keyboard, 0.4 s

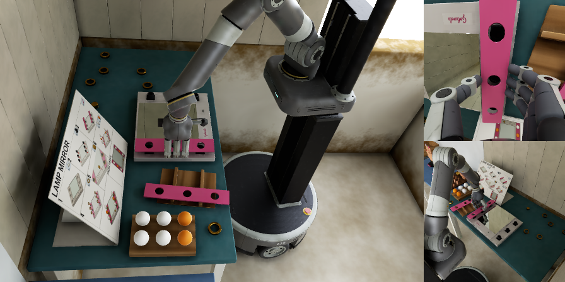R -22 1013 911, -2 98 20, 8 20 -98, 51, tips 0 -38 176, 30 36 178, 0 36 178, -30 36 178. Base. Camera 1923, 8 73 68, 99 -11 0

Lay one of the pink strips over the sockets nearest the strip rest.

> f9 s2 i1 x15
